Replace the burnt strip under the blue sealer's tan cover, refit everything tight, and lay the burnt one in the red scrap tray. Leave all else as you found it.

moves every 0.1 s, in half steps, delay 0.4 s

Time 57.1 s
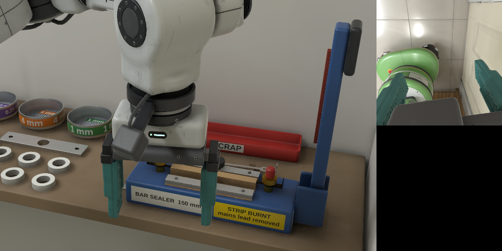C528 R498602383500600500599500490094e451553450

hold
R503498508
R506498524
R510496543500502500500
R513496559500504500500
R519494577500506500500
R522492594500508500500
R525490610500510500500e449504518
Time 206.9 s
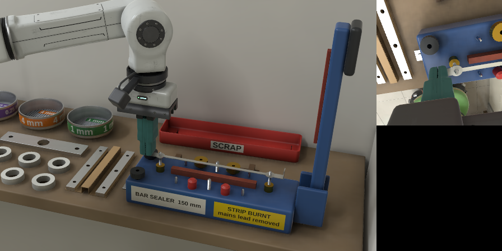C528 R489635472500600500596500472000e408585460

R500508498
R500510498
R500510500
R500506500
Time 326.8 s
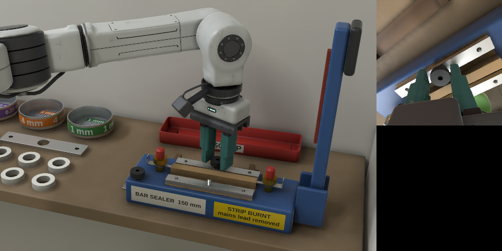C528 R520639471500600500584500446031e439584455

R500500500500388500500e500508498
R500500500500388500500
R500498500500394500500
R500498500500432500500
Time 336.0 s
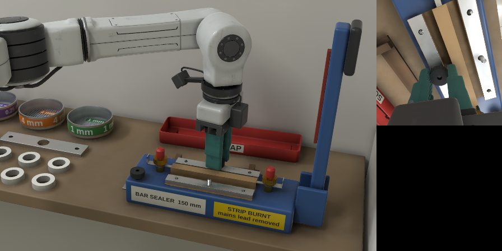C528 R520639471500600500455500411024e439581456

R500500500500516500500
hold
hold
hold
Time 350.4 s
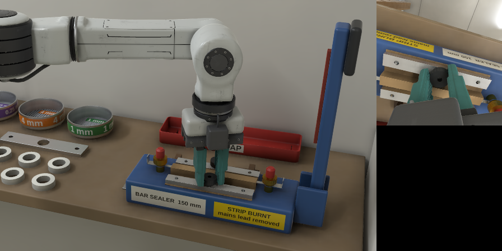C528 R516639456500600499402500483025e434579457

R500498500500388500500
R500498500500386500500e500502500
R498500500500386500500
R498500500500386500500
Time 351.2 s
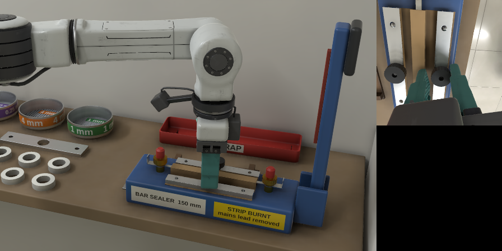C528 R516639457500600500507500400031e434581457

R498498498500388500500
R500498498500388500500e500508498
R500500498500386500500
R500500500500386500500e502510498
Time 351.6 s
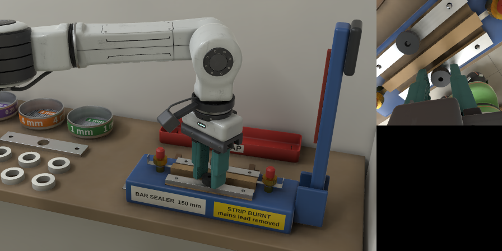C528 R516639457500600500579500438031e434583457

R500500498500386500500
R502498498500388500500e502510498
R502500498500388500500
R500498500500394500500e500508498
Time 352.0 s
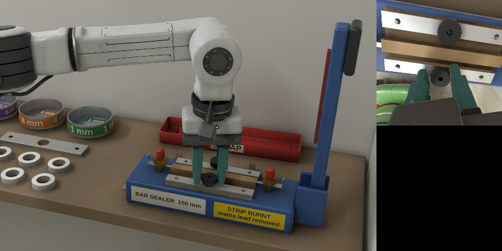C528 R516639456500600500599500516031e434585457

R500498500500432500500
hold
R500502500500496500500
hold
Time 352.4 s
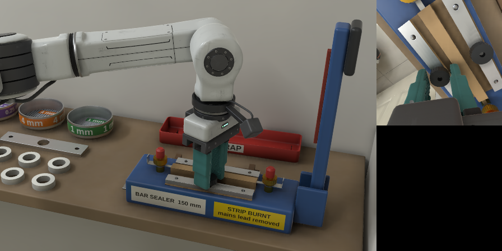C528 R516639456500600500555500583031e434588456

hold
R500498500500504500490
R500498500500512500500
R500500500500548500500
R500500500500588500500e498490502
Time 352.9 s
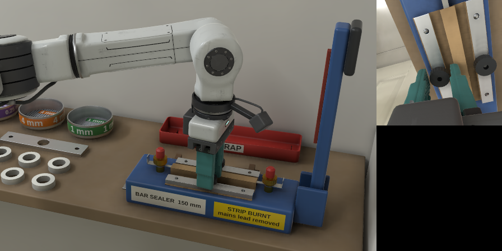C528 R516639456500600500537500593031e434588456

R498500500500610500500
R498498500500614500500e496484504
R498498500500612500500
R498498500500612500496
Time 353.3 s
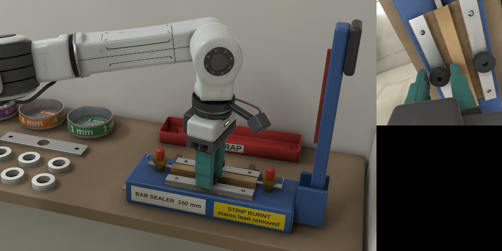C528 R516639456500600500551500586031e434588456

R498498500500614500500e498488502
R498498500500614500500
R498498502500612500500e498488502
R498498502500612500500
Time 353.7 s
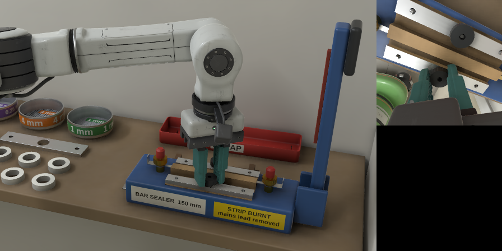C528 R516639456500600500598500522024e434585457

R498498502500614500500e498488502
R498498502500614500500
R498498502500612500500
R498498502500612500500e500488502
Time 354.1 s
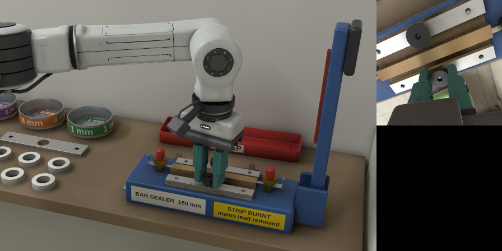C528 R516639456500600500582500443024e434583457

R498498502502614500500
R498498502502614500500
R500498502502612500500e500492500
R500498502502612500500
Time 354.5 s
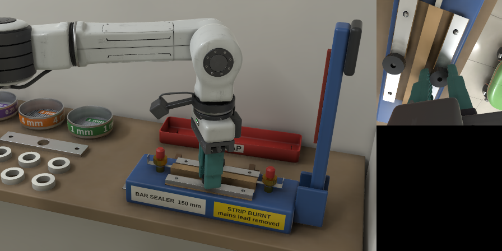C528 R516639456500600500513500401024e434582457

R500498502502614500500e500488502
R500498502502606500510
R500498504500564500506
R500498504500514500500
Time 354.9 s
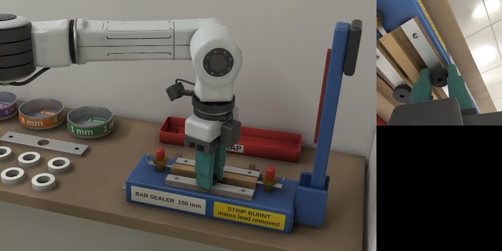C528 R516639456500600499436500423024e434580457

R500498504502454500500
R500498504502410500500e498498500
R500500500500390500500
R500498500500386500500
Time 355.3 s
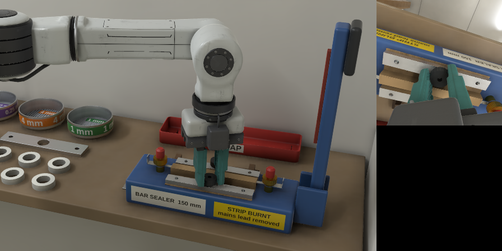C528 R516640456500600499402500482024e434579458

R498500500500386500500e498504500
R500498500500388500500
R500498500500388500500
R500500500500386500500e500504500
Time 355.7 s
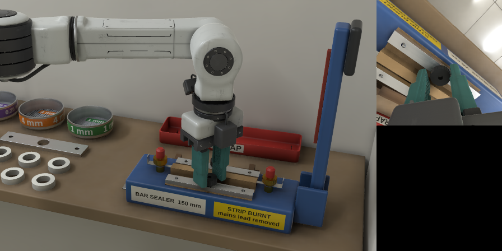C528 R516639457500600500424500435030e434580458

R498500498500386500500
R498498498500388500500
R498500498500388500500
R500500500500386500500e502508498
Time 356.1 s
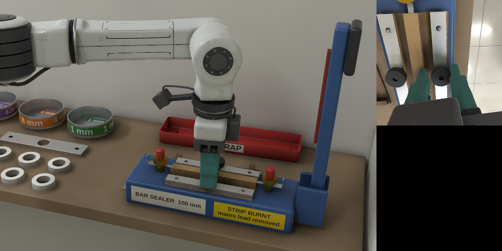C528 R516639457500600500497500400030e434581457

R500498500500386500500
R500498498500388500500e502508498
R500500498500388500500
R500498500500386500500e502504500
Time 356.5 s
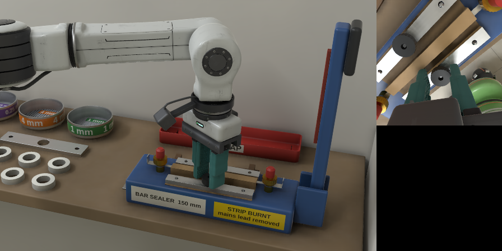C528 R516639456500600500571500430030e433583457

R500500500500386500500
R500498498500388500500
R502498498500388498500e500510498
R500500498500394500500
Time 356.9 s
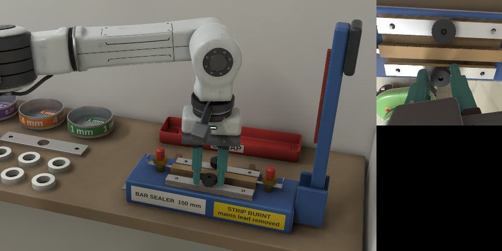C528 R516639456500600500600500505030e434585457

R500500500500432500500
R500500500500474500500
hold
hold
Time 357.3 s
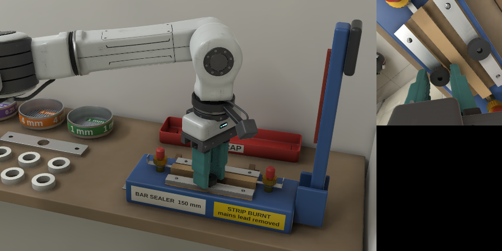C528 R516639456500600500563500577030e434587456

R500500500500504500490
R500500500500512500500
R500498500500550500500
R500498500500590500500e498488502
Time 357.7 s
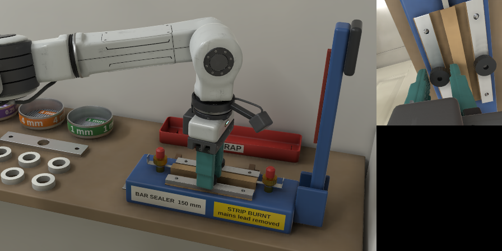C528 R516639456500600500537500593030e434588456

R500500500500608500500
R500500500500612500500e498482504
R500500500500612500500
R498498500500612500500
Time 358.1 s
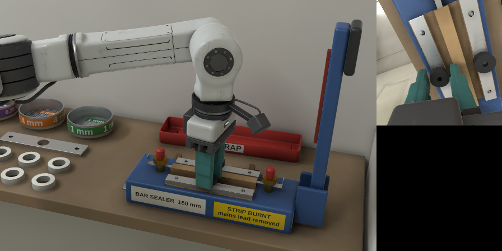C528 R516639456500600500551500586030e434588456

R498498500500614500500e498488502
R498498500500614500500
R498498500500614500500
R498498500500612502500e500492500
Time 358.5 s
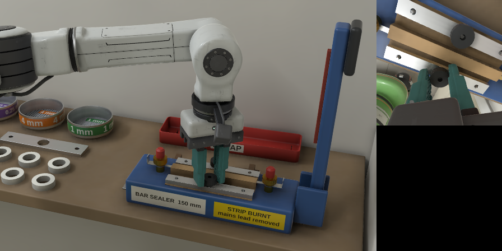C528 R516639456500600500598500522025e434585457

R498498500500612502500
R498498500500614502500e500486502
R498498502500614500500
R498498502502612500500
